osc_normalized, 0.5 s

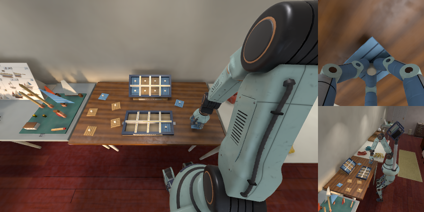R 294 -132 57, 1 -1 -100, 100 -8 1, 9, tips 0 -11 146, 11 7 146, -12 7 146. Base. Camera 43 192 713, 56 -14 -82, -24 -97 0

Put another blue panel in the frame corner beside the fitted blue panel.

[0.373, 0.605, 0.081, -0.054, -0.035, 0.093, 1.00, 0.000, 0.000, 0.000, 0.000, 0.000, 0.000, 0.000, 0.000, 0.000, 0.000, 0.000, 0.000]
